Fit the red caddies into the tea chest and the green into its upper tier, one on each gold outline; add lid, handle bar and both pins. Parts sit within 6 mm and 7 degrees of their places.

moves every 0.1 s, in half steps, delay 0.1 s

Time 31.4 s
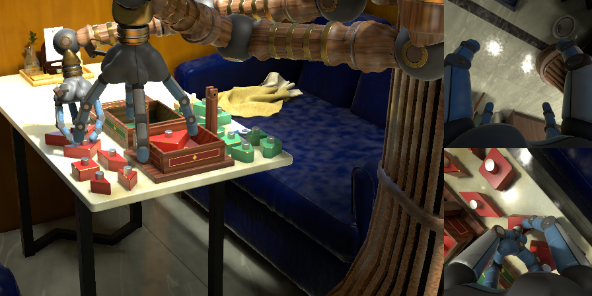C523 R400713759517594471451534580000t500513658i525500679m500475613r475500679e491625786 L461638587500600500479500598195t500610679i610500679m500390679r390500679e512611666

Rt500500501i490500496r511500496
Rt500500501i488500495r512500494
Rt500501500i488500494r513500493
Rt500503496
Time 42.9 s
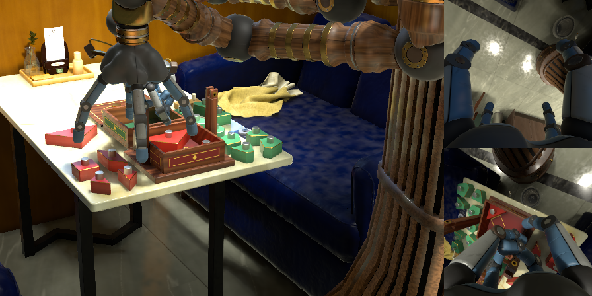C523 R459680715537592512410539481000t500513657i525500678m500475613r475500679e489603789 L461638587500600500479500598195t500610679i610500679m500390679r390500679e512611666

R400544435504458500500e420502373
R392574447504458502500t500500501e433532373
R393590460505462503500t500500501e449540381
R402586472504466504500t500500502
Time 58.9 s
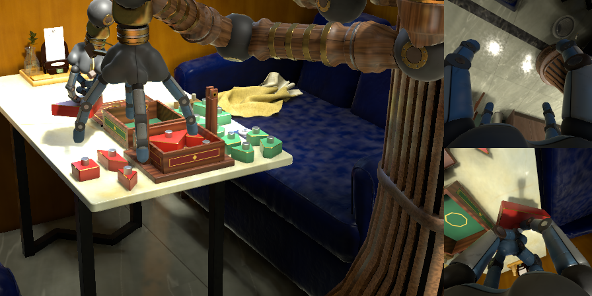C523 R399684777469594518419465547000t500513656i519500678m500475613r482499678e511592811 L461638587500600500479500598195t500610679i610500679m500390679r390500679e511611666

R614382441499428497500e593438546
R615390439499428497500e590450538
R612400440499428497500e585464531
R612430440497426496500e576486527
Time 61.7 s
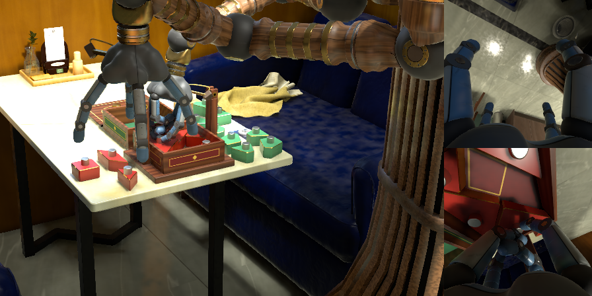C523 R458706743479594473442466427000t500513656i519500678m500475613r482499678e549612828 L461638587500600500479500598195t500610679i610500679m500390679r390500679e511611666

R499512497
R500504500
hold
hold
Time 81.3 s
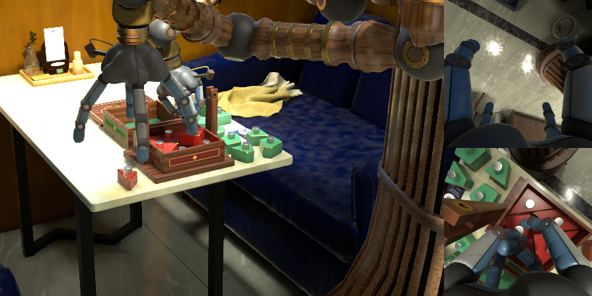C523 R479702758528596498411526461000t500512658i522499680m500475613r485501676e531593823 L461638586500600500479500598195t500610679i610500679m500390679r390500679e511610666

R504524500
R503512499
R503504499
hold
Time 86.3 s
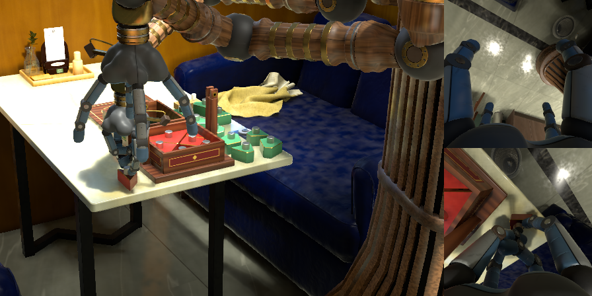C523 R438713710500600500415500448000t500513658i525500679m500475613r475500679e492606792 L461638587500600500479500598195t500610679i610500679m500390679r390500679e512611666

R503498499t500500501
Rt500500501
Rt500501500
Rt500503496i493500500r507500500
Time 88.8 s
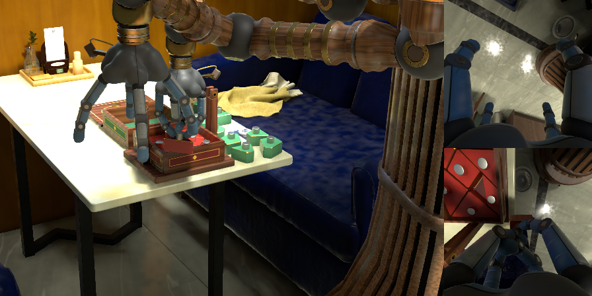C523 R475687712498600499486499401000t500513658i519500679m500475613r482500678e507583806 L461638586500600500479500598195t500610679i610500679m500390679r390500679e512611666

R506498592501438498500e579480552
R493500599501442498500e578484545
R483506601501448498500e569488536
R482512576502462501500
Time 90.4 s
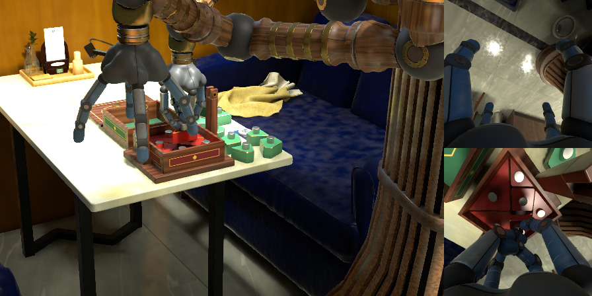C523 R474697745501600501554501416000t500513658i519500679m500475613r482500678e529584821 L461638587500600500479500598195t500610679i610500679m500390679r390500679e511611666

R503542499e489530499
R504536497e493530501
R504526497e492524498
R502516496e494518499
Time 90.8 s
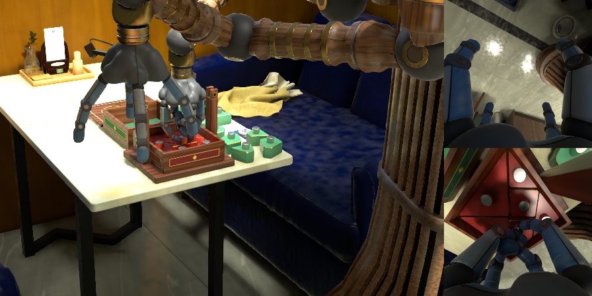C523 R474706745501600501554500416000t500513657i519500679m500475613r482500678e527590820 L461638587500600500479500598195t500610679i610500679m500390679r390500679e511611666

R501508498e497510501
R503502499e499502502
Re496502498
hold
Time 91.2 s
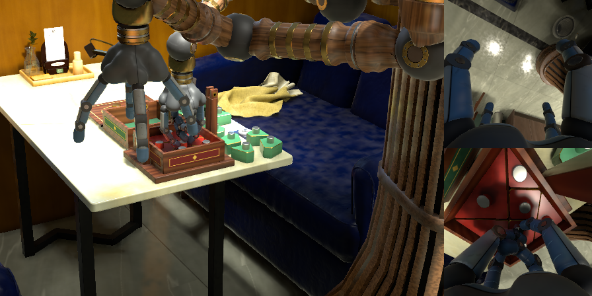C523 R474708745501600501554501416000t500512658i519500679m500475613r482500678e526591820 L461638587500600500479500598195t500610679i610500679m500390679r390500679e511611666

Rt500502497i497500498r504500497
Ri507500500r493500500
hold
Ri507500500r493500500
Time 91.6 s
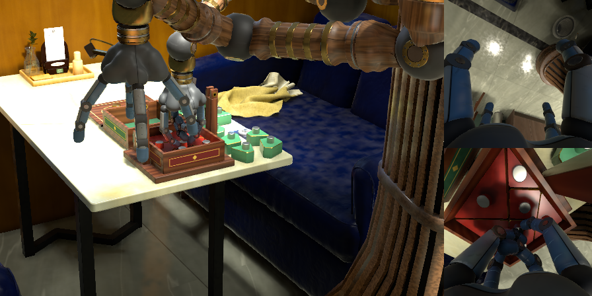C523 R474708745501600502554501416000t500513656i523500678m500475613r477500678e526591820 L461638587500600500479500598195t500610679i610500679m500390679r390500679e511611666

Ri503500500r495500500
Ri500500501r498500501
Rt500501500r501500501
hold
Rt500501501i499500500
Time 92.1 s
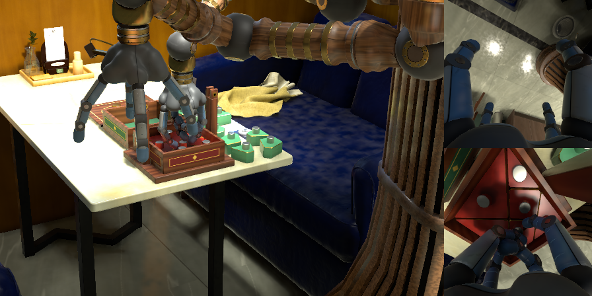C523 R474708745501600502554501416000t500513656i526500679m500475613r473500678e526591820 L461638587500600500479500598195t500610679i610500679m500390679r390500679e511611666

hold
Rt500500501
Rt500500501
Rt500500502
Rt500501500
R503492499t500503496
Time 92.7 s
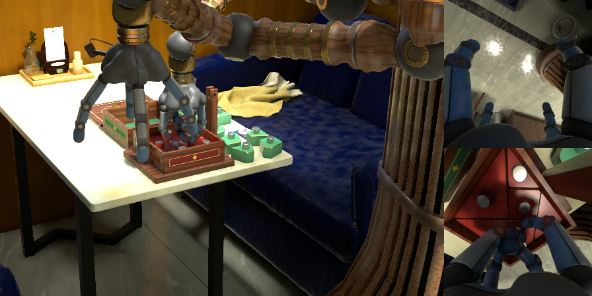C523 R474708745501600502554501416000t500511661i525500679m500475613r475500678e526591820 L461638587500600500479500598195t500610679i610500679m500390679r390500679e511611666

R503484499t500503496
R496466507t500503496
R488446521t500503497
R473446545e527460509
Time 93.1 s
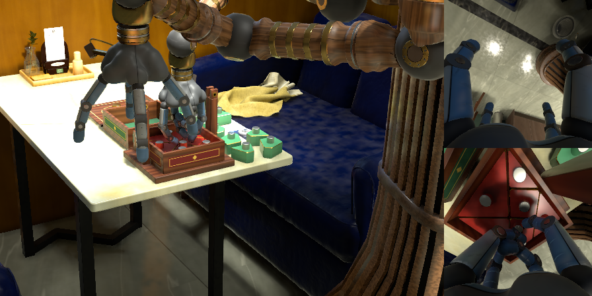C523 R473703746501600502554501416000t500512658i525500679m500475613r475500678e529586821 L461638587500600500479500598195t500610679i610500679m500390679r390500679e511611666

R458460571497502501500t500502498e531470509
R448476588t500501499e529488510
R440490598e523506512
R440498600t500501500e513516509
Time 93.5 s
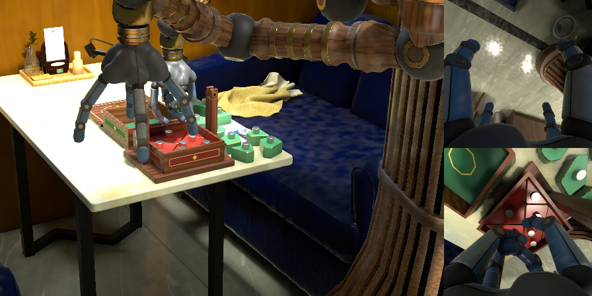C523 R465695760501600500553500415000t500513657i525500679m500475613r475500678e535581823 L461638587500600500479500598195t500610679i610500679m500390679r390500679e511611666

R440500600t500501500e506516505
R440498600501502503500t500501500e497518501
R440498598t500501501e496516500
R448500588501502503500t500500501e484524496
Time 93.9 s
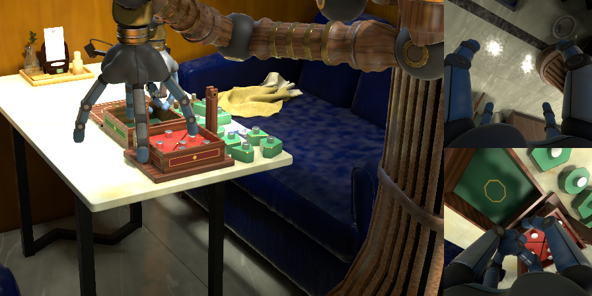C523 R451696783501600499553499415000t500513658i525500679m500475613r475500678e537584825 L461638587500600500479500598195t500610679i610500679m500390679r390500679e511611666

R455506574t500500502e482526496
R471512550t500501500e480526495
R486516524t500503496e488518496
R496512507t500503496
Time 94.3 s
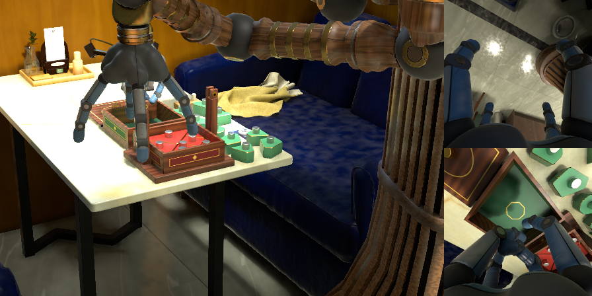C523 R440698800501600499552499415000t500510662i525500679m500475613r475500678e535589824 L461638587500600500479500598195t500610679i610500679m500390679r390500679e511611666

Rt500503496
Rt500503497
hold
R501498498t500496504i494500500m500501513r506500500
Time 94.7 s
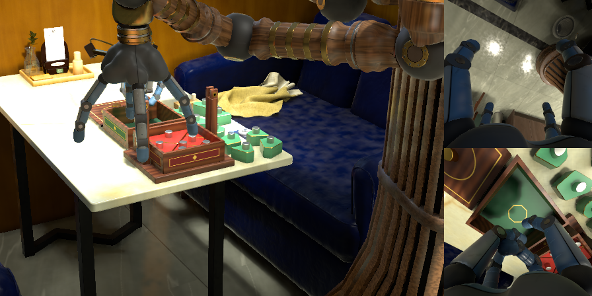C523 R440699801500600500552500415000t500512658i525500679m500475613r475500678e535589824 L461638586500600500479500598195t500610679i610500679m500390679r390500679e511611666

Rt500468520i499500499m500538560r501500500
Rt500463519i505500499m500544559r495500500
Rt500467511i513500499m500549548r487500500
Rt500479504i517500501m500542519r483500501
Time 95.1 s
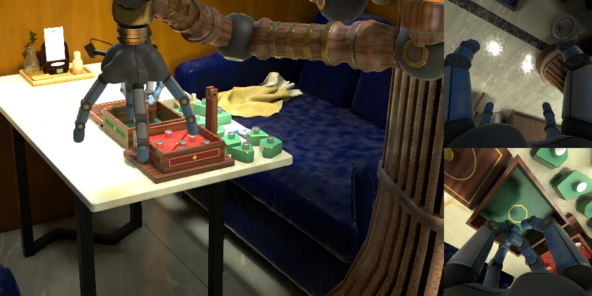C523 R440699801500600500552500415007t500480677i526500678m500506666r474500678e535589824 L461638587500600500479500598195t500610679i610500679m500390679r390500679e511611666

Rt500481502i518500501m500525508r482500501
Rt500482500i518500500m500526504r482500500
Rt500480499i518500500m500522502r482500500
Rt500480500i519500500m500523501r481500500
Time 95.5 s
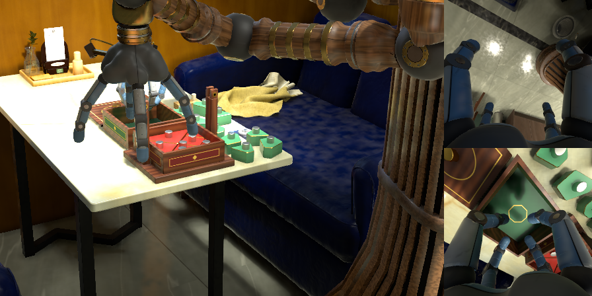C523 R440699801500600500552500415062t500457679i544500679m500539678r456500679e535589824 L461638587500600500479500598195t500610679i610500679m500390679r390500679e511611666

Rt500481500i519500500m500522500r481500500
Rt500482500i519500500m500521500r481500500
Rt500482500i518500500m500520500r482500500
Rt500490500i491500500m500510500r509500500
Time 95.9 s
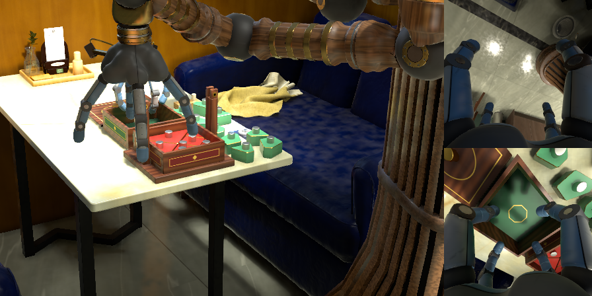C523 R440699801500600500552500415115t500432679i567500679m500567679r433500679e535589824 L461638587500600500479500598195t500610679i610500679m500390679r390500679e511611666

Rt500490501i489500501m500513500r512500501
Rt500492501m500515498r512500500
Rt500492501i490500500m500515498r511500500
Rt500492501i489500500m500513499r511500500
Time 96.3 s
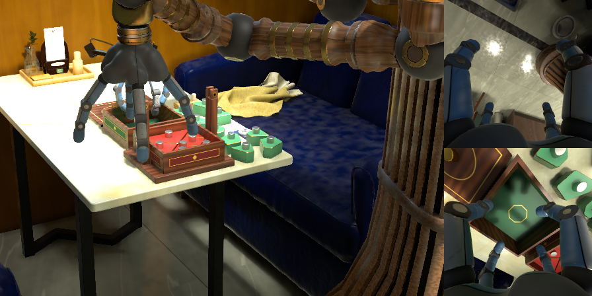C523 R440699801500600500552500415151t500416680i562500680m500587678r439500680e535589824 L461638587500600500479500598195t500610679i610500679m500390679r390500679e511611666

Rt500492501i489500500r511500500
Rt500492500i490500499m500507499r511500499
Rt500492499i489500499m500507499r510500499
Rt500492499
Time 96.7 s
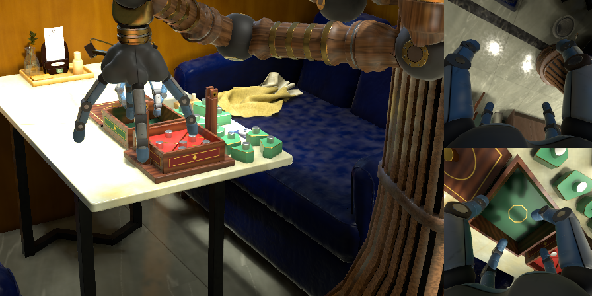C523 R440699801500600500552500415171t500407681i551500680m500597678r451500680e535589824 L461638587500600500479500598195t500610679i610500679m500390679r390500679e511611666

Rt500493500m500505500
Rt500494500m500504500
Rt500493499m500504500
Rt500492498m500505499
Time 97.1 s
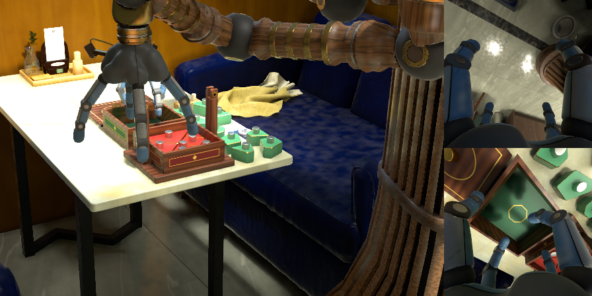C523 R440699801500600500552500415189t500396680i542500679m500606677r457500679e535589824 L461638587500600500479500598195t500610679i610500679m500390679r390500679e511611666

Rt500492498m500505499
Rt500492498m500505499
Rt500493498m500504499
Rt500494498m500504499
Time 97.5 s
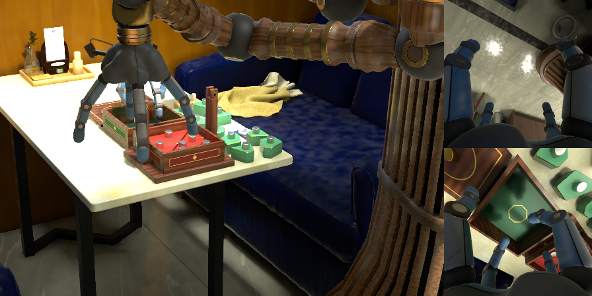C523 R440699801500600500552500415195t500386678i542500679m500611676r458500679e535589824 L461638587500600500479500598195t500610679i610500679m500390679r390500679e511611666

Rm500504499
Rt500498499m500504499
Rm500504499
Rm500504499
hold
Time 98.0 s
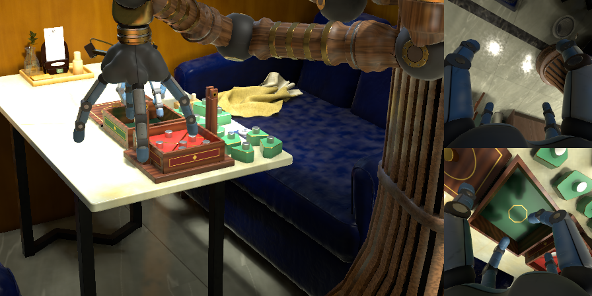C523 R440699801500600500552500415195t500381676i542500679m500618674r458500679e535589824 L461638587500600500479500598195t500610679i610500679m500390679r390500679e511611666

Rm500501500
hold
R503500499
R503504499
R502516501
R502530501
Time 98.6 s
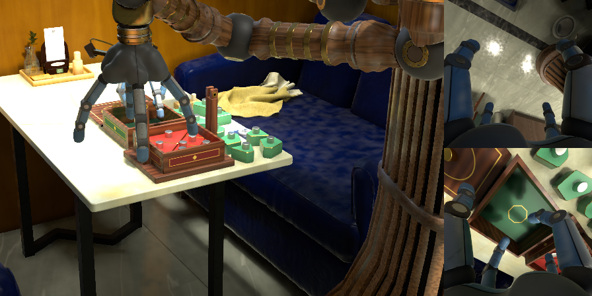C523 R440700801500600500552500415195t500381676i542500679m500619674r458500679e535590824 L461638587500600500479500598195t500610679i610500679m500390679r390500679e511611666

R501538498
R501538498
R503526499500500500500e488520496
R503514499e488512496
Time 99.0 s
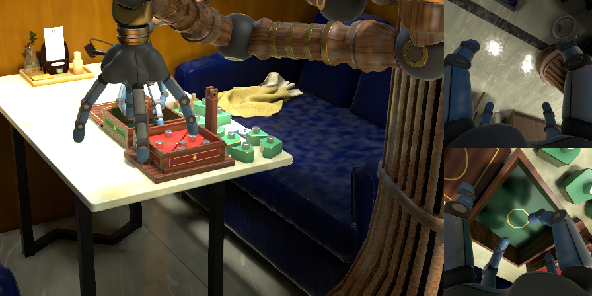C523 R440710801500600499552499415195t500381676i542500679m500619674r458500679e533596824 L461638587500600500479500598195t500610679i610500679m500390679r390500679e512610666

R503504499e493506496 Le500504500
hold
hold
hold
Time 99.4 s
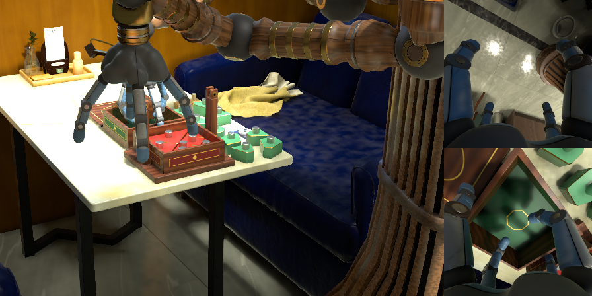C523 R440710801500600500552500415195t500381676i542500679m500619674r458500679e533596824 L461638587500600500479500598195t500610679i610500679m500390679r390500679e511611666

Rt500505502m500497502
Rt500508502m500490504
Rt500508501m500486505
Rt500509501m500488504
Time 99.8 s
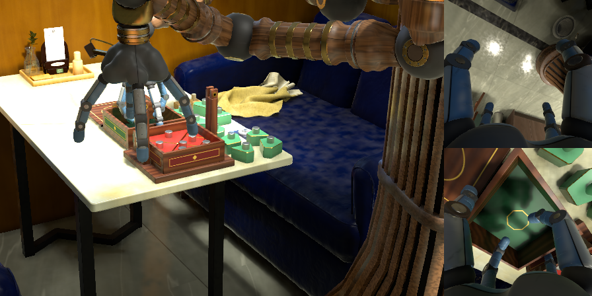C523 R440710801500600500552500415195t500387678i542500679m500613677r458500679e533596824 L461638587500600500479500598195t500610679i610500679m500390679r390500679e511611666

Rt500512501m500490503
Rt500514501m500488503
Rt500516502m500486504
Rt500522502
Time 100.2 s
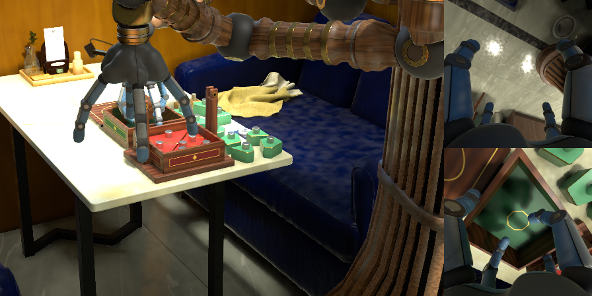C523 R440711801500600499552499415195t500394677i542500679m500609678r458500679e533596824 L461638587500600500479500598195t500610679i610500679m500390679r390500679e511611666

Rt500528503
Rt500530503
Rt500524504
hold
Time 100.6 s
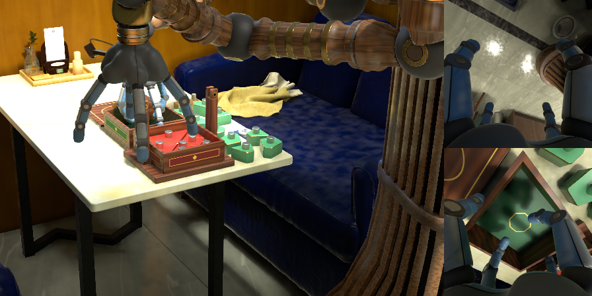C523 R440711801500600500552500415193t500405678i542500679m500619674r458500679e533596824 L461638587500600500479500598195t500610679i610500679m500390679r390500679e511611666

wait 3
R503494499
hold
hold
R502488496
R502480496
R503460499
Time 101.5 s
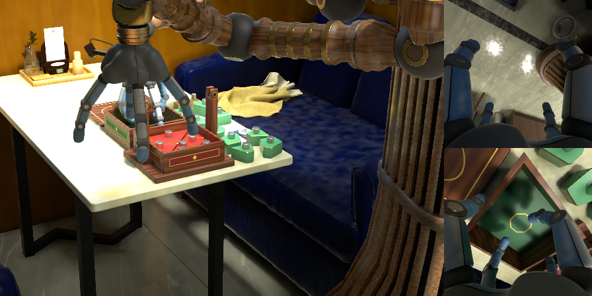C523 R440710801500600500552500415194t500406679i542500679m500619674r458500679e533595824 L461638587500600500479500598195t500610679i610500679m500390679r390500679e511611666

R503438499
R503418499e503462499
R503410499e504452497
R504408497e506450496
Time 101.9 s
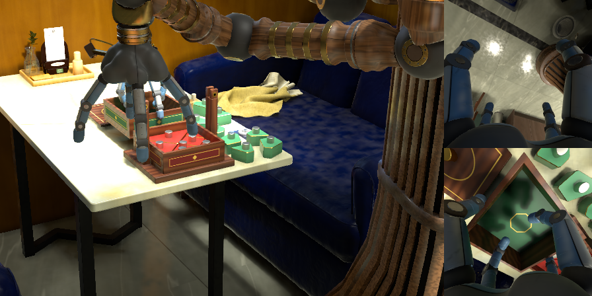C523 R440698801500600500552500415194t500406679i542500679m500619674r458500679e535589824 L461638587500600500479500598195t500610679i610500679m500390679r390500679e511611666

R506408492e506456496
R516410477e511454496
R527410460e512450495
R537408443e517444493
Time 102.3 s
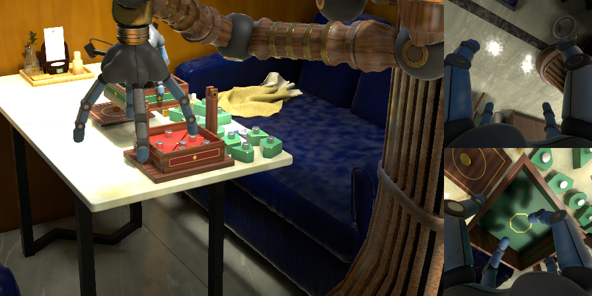C523 R441679799500600500552500415194t500406679i542500679m500619674r458500679e539577824 L461638587500600500479500598195t500610679i610500679m500390679r390500679e511611666

R546408429500500500500e521440490
R550410422e519444489
R551412420e518480500
R550416422e515502505
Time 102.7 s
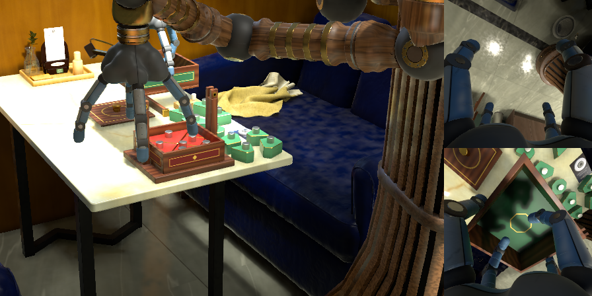C523 R451657782499600501552502414194t500406679i542500679m500619674r458500679e547562822 L461638586500600500479500598195t500610679i610500679m500390679r390500679e511611666

R549430424498498499500e506514505
R549462424
R549498424499500497500
R544528430e478506496
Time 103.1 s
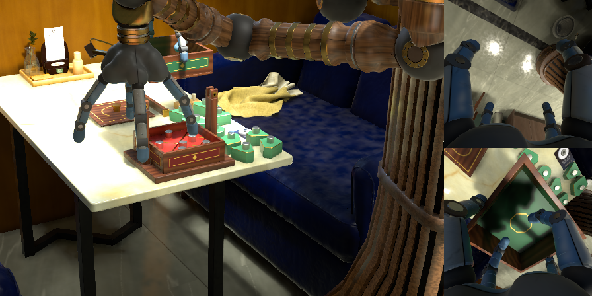C523 R462646765498600502552502415194t500406679i542500679m500619674r458500679e548562823 L461638587500600500479500598195t500610679i610500679m500390679r390500679e511611666

R536544440
R524534461498500499500
R514518480
hold
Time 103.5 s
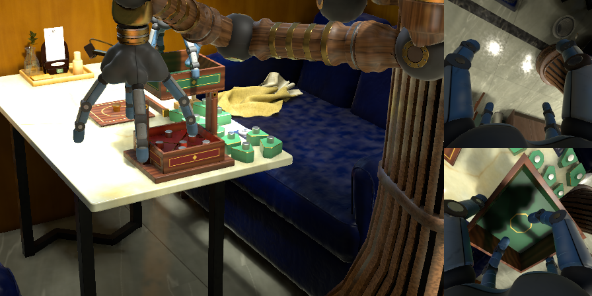C523 R468654755499600502552502415194t500406679i542500679m500620674r458500679e545564822 L461638586500600500479500598195t500610679i610500679m500390679r390500679e511611666

hold
hold
hold
hold
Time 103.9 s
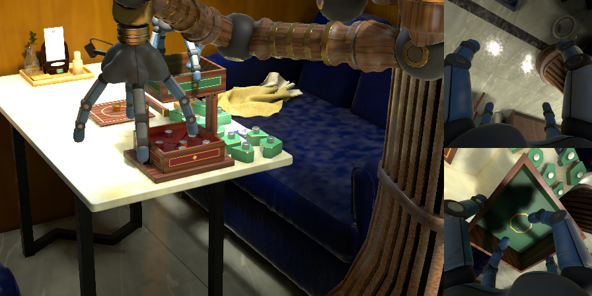C523 R469655754499600501552502415194t500406679i542500679m500620674r458500679e545565823 L461638587500600500479500598195t500610679i610500679m500390679r390500679e511611666

hold
R504498497
hold
hold
